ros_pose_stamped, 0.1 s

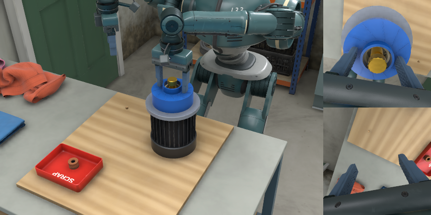R 441 -248 302, 0 -1 -100, 77 64 -1, 80. L 496 3 248, 0 -1 -100, 1 -100 1, 73. Base. Camera 1435 504 936, -70 -41 -59, -48 88 -3
right_pose: {position: {x: 0.4410, y: -0.2476, z: 0.3016}, orientation: {x: 0.422, y: 0.906, z: -0.004, w: 0.003}}
right_gripper: {position: 0.0801}
left_pose: {position: {x: 0.4963, y: 0.0031, z: 0.2479}, orientation: {x: 1.000, y: 0.003, z: 0.001, w: 0.004}}
left_gripper: {position: 0.0734}
base: {forward: 0.0000, left: 0.0000, turn_left: 0.000}

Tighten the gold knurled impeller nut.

right_pose: {position: {x: 0.4411, y: -0.2477, z: 0.3010}, orientation: {x: 0.423, y: 0.906, z: -0.004, w: 0.003}}
left_pose: {position: {x: 0.4963, y: 0.0031, z: 0.2489}, orientation: {x: 1.000, y: 0.002, z: 0.000, w: 0.003}}
left_gripper: {position: 0.0813}
base: {forward: -0.0002, left: 0.0000, turn_left: 0.000}
